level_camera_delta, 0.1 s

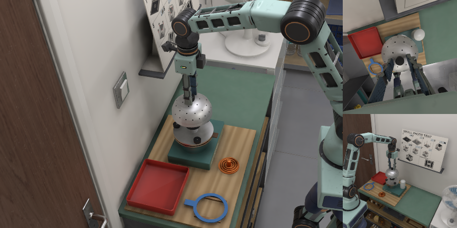R -21 1040 1147, -1 100 0, 33 0 94, 41. Base. Camera 2188, -6 70 71, 100 8 0

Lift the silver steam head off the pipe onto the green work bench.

R500500500500500500465
